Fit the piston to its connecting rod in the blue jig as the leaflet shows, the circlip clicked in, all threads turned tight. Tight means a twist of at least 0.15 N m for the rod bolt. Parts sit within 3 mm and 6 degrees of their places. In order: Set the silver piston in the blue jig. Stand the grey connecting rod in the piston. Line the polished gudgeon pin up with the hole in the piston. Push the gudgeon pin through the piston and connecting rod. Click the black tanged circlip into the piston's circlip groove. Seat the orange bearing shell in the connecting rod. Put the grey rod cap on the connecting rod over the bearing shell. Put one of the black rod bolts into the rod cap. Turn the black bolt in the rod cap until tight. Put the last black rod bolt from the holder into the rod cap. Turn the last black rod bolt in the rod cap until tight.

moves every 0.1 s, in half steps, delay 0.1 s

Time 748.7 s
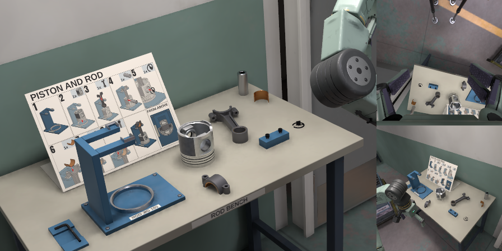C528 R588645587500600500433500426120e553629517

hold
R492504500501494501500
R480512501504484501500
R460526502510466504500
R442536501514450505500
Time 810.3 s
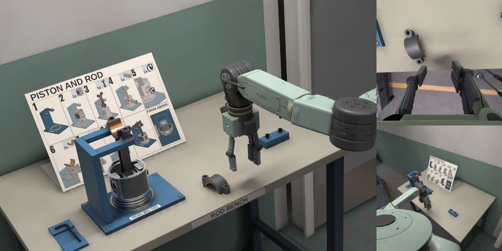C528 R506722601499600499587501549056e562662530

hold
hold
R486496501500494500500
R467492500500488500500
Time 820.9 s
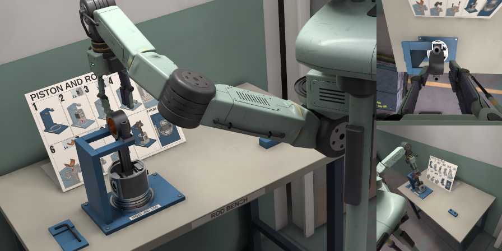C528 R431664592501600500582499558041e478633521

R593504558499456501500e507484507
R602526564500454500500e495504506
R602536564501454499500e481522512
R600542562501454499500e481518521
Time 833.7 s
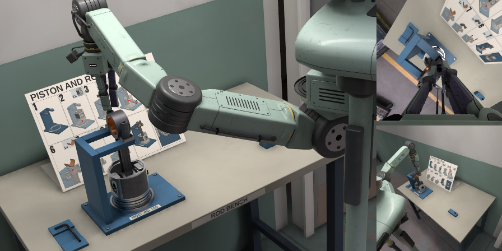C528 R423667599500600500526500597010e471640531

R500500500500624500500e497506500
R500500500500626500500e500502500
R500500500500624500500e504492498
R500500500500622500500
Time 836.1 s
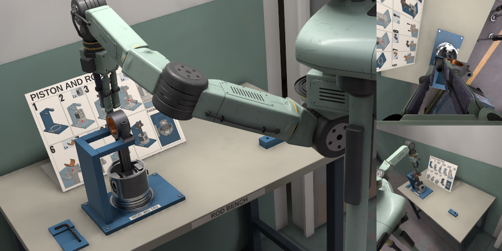C528 R423667599500600500581500441020e474633531

R500500500501376501500e504494498
R501500499500376500500
R500502500500376500500e499504499
R500502500500374500500
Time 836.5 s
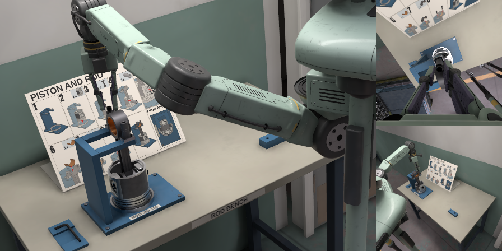C528 R423667599500600500597500526020e476630531

R500502500500374500500e497506497
R501498499500374500500
R500500500500378500500e497508497
R500500500500376500500
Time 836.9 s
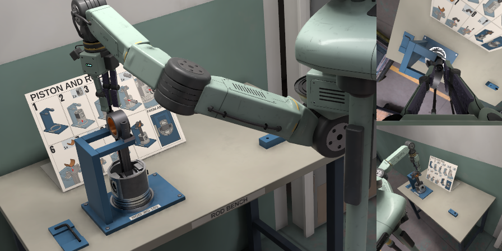C528 R423667599500600500549500587020e476630530

R500502500500374500500e499506499
R501500499500378500500e501502499
R501500501500378500500e501500499
R501500501500374500500e500500500
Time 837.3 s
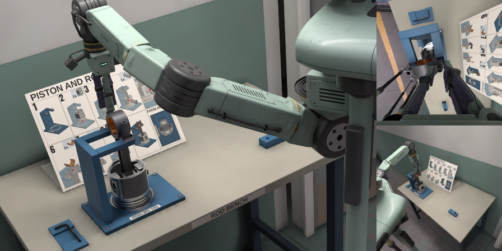C528 R423667599500600500454500589020e476631530

R501500501500376500500e499500501
R500500500500374500500e497504500
R499498501500382500500
R500500503500422500500
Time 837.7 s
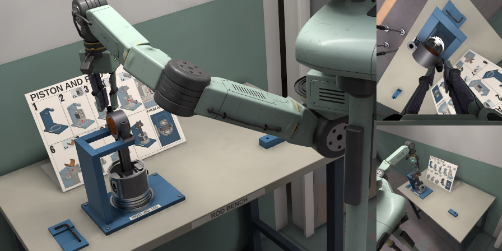C528 R423667599500600500405500531020e476631530

R500500500
hold
hold
hold
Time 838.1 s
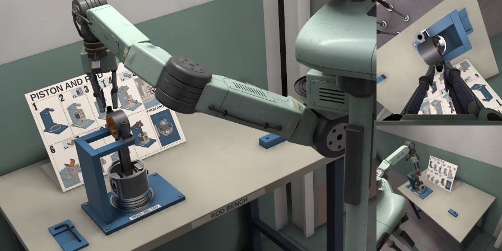C528 R423667599500600500400500497020e476629530

R500500500500494500480
R500500500500498500500
R501500499500542500500
R501500499500594500500
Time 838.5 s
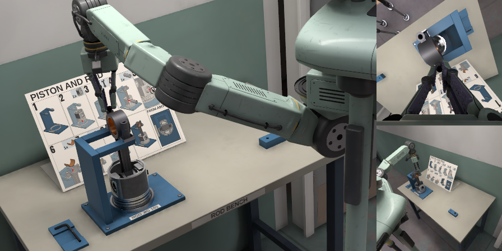C528 R423667599500600500400500498011e477629530

R501500499500620500500
R500500500500624500500
R500500500500622500500
R500500500500624500500
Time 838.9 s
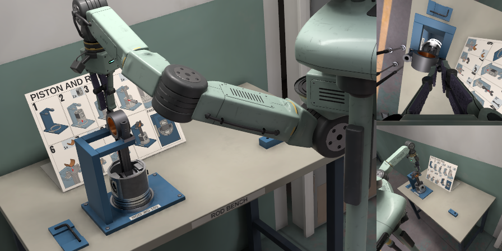C528 R423667599500600500424500565010e474634530

R500500500500624500500e485528505
R500500500500624500500
R500500500500624500500
R500500500500624500500e496508502
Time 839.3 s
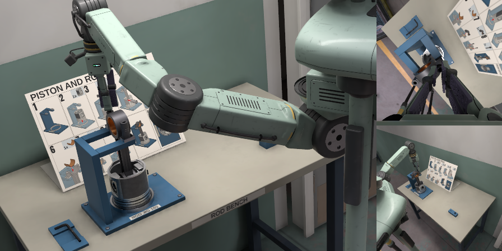C528 R423667599500600500504500600010e472639530

R500500500500624500500e501498499
R500500500500622500500
R500500500500624500500e499502501
R500500500500626500500e501496501
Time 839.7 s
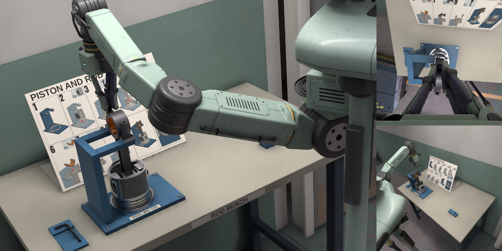C528 R423667599500600500586500551010e471641530

R501500501500624500500
R501500501500626500500e497504503
R501500501500626500500e501494501
R500500500500622500500
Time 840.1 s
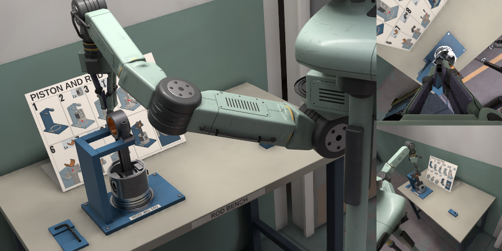C528 R423667599500600500593500464010e471641531

R500500500500624500500
R501500501500624500500e503498497
R501500501500624500500
R501500501500622500500
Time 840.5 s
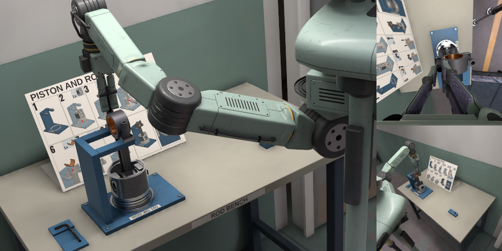C528 R423667600500600500531500405010e471641531

R501500499500626500500e504496496
R501500499500616500510
R501500499500580500500
R500500500500532500500
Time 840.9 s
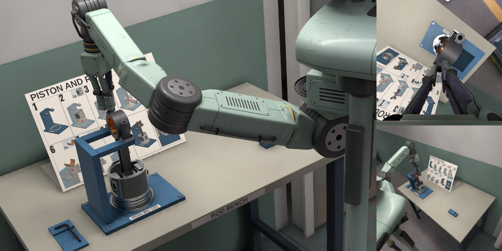C528 R423667600500600500450500414011e471640531

R500500500500464500500
R499498499500410500500e510478498
R499500499500382500500
R500500500500378500500
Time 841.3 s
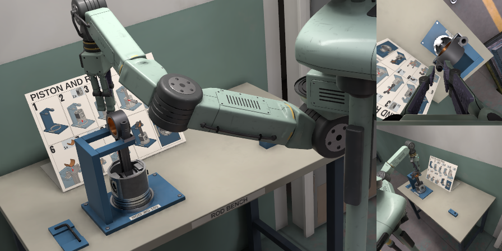C528 R423667599500600500481500402020e471639531

R500500500500380500500
R500500500500380500500
R499498499500380500500
R499500499500382500500
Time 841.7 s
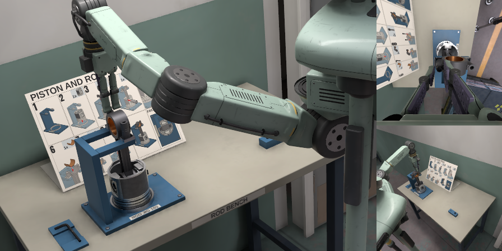C528 R423667599500600500563500423020e474635530

R499500499500382500500
R500500500500380500500e504492498
R501500499500380500500
R500502500500380500500e500504497
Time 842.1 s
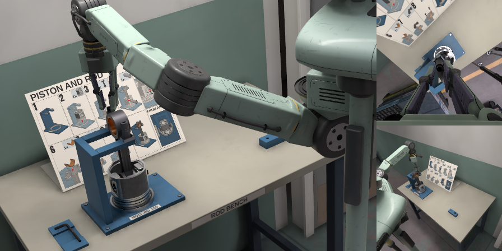C528 R423667599500600500600500498020e476631531

R501504499500380500500
R500506500500378500500e498506496
R500502500500380500500e498504496
R500502500500380500500e500502497
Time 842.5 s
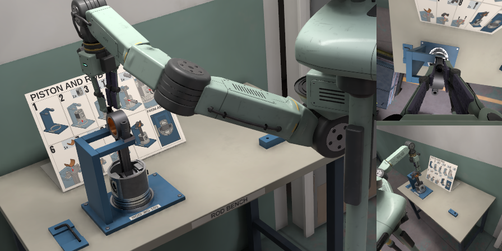C528 R423668599500600500574500567020e476631530

R501500501500378500500e500504497
R501500501500378500500
R501500501500382500500e500502500
R501500499500380500500
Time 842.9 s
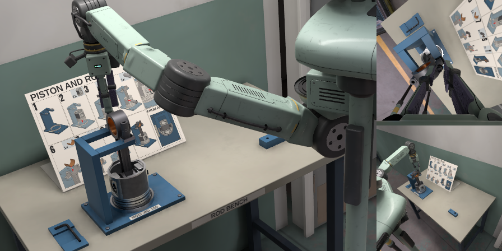C528 R423668599500600500487500599020e476631530

R500500500500378500500e499504499
R500498500500380500500e497502500
R500500503500382500500e497504500
R500502500500382500500e499500501
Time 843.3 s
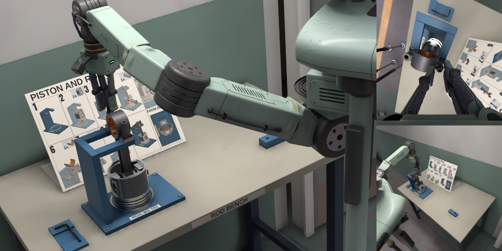C528 R423668599500600500415500553020e476631530

R501502501500382500500
R500502500500388500500
R500500500500430500500
R500500500501472499500
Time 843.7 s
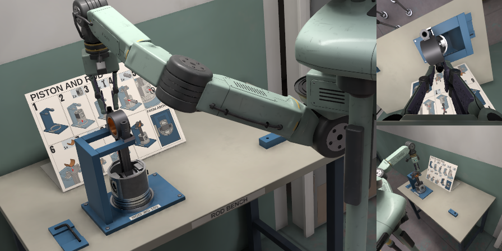C528 R423668599500600500403500476020e477629530

hold
hold
R500500500500496500480
R500500500500500500500
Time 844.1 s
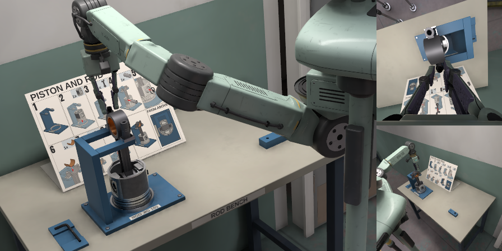C528 R423668599500600500405500470020e477628530

R500500500500544500500
R500500500500592500500
R500500500500618500500
R500500500500624500500
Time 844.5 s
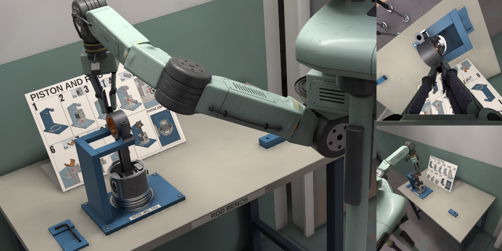C528 R423668599500600500400500499010e476630530

R500500500501624501500
R500500500501624501500e483530501
R500500500500622500500
R500500500500624500500
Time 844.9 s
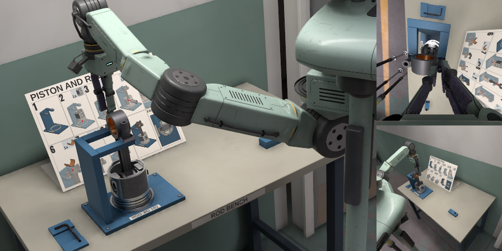C528 R423668599500600500436500577010e473635530

R500500500500624500500
R500500500500624500500
R500500500500626500500e494514500
R500500500500616500510e500498500
